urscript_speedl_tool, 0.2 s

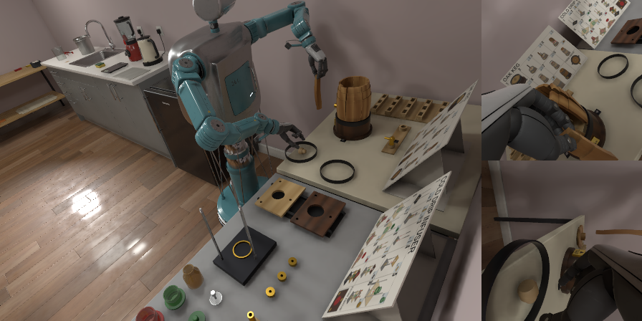R 112 750 1057, 60 71 -37, 53 0 85, 31, tips 15 15 124, 15 78 125, 6 44 74. L 247 543 1261, 0 100 1, -58 -1 82, 2, tips 15 -37 124, 24 -54 125, 6 -55 125. Base. Camera 1575, -13 60 79, 98 21 0

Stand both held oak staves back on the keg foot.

speedl(in_tool([0.000, 0.000, 0.000, 0.00, 0.00, 0.00]), a=5) # right
rq_move(173) # right
set_thumb([0.000, 0.000, 0.000]) # right
set_index([0.000, 0.000, 0.000]) # right
set_middle([0.000, 0.000, 0.000]) # right
speedl(in_tool([0.028, -0.047, -0.008, -0.04, 0.02, -0.69]), a=5) # left
rq_move(255) # left
set_thumb([0.000, 0.000, 0.000]) # left
set_index([0.000, 0.000, 0.000]) # left
set_middle([0.000, 0.000, 0.000]) # left
set_base([0.000, 0.000, 0.00])
